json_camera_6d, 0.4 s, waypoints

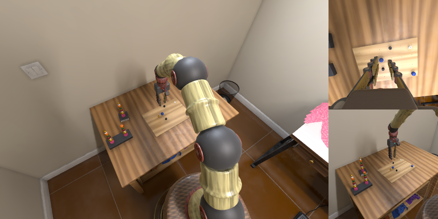R -16 -58 1078, -1 59 81, 90 -35 26, 30. Base. Camera 977, 0 -58 -81
{"arm": {"position": [-0.016, -0.058, 1.078], "rotation": [-0.437, -0.730, 0.526, 0.900, -0.349, 0.263], "gripper": 0.030}, "base": [0.000, 0.000, 0.000]}

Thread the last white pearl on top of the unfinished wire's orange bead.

{"arm": {"position": [0.080, -0.083, 1.176], "rotation": [-0.409, -0.743, 0.530, 0.913, -0.331, 0.240], "gripper": 0.030}, "base": [0.000, 0.000, 0.000]}
